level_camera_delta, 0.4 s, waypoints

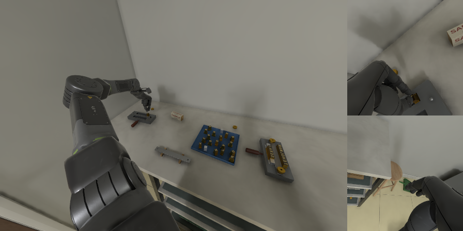R 457 259 -246, 0 100 0, 82 0 57, 96, tips 15 -12 123, 21 106 124, 4 106 125, -13 107 122, -28 104 102. L -212 426 705, -7 99 -13, -41 -14 -90, 0, tips 14 -36 123, 17 -52 126, 6 -44 70, -10 -40 63, -21 -40 56. Base. Head 56 32. Camera 501, -4 57 82, 100 7 0

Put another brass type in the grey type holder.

R500500500500500500500 L574500445503550497513t500508500i498486501m499500504r500501504l500500502 B500500500
